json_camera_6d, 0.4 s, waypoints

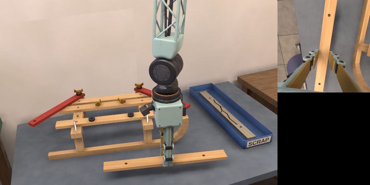R 98 223 999, 5 88 47, -9 -47 88, 39. Base. Camera 764, -5 -88 -47
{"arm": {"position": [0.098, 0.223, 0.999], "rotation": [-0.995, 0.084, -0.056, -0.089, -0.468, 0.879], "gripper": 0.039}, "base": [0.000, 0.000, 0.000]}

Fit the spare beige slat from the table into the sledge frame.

{"arm": {"position": [0.082, 0.099, 0.944], "rotation": [-0.995, 0.085, -0.055, -0.089, -0.465, 0.881], "gripper": 0.000}, "base": [0.000, 0.000, 0.000]}
